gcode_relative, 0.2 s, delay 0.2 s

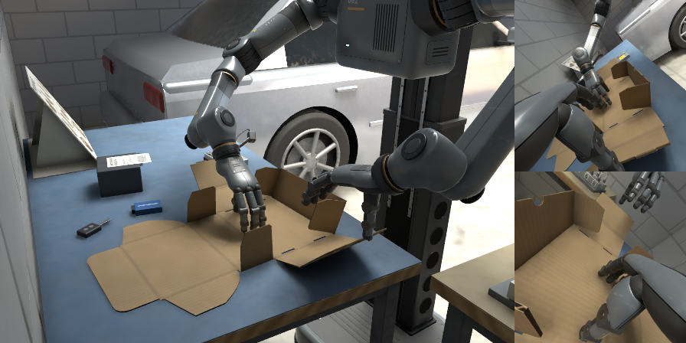R 512 31 821, 2 2 -100, 5 100 2, 87, tips 17 -2 124, 29 102 124, 6 101 125, -18 102 121. L 459 292 923, 5 -29 -96, -18 94 -30, 96, tips 17 13 122, 29 -106 123, 6 -107 125, -18 -107 121. Base. Camera 975 832 1306, -49 -79 -38, -85 53 -1

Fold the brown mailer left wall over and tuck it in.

T1 G91 G1 X1.2 Y-0.9 Z21.4 A0.8 B-1.0 C-0.7 S74.4
T1 M100 (thumb) -0.3 2.2 -0.6
T1 M100 (index) 0.2 -1.3 -0.1
T1 M100 (middle) 0.0 -2.9 -0.1
T1 M100 (ring) 0.3 -2.9 0.0
T2 G91 G1 X-4.4 Y-37.8 Z-0.9 A3.5 B0.7 C-0.8 S96.0
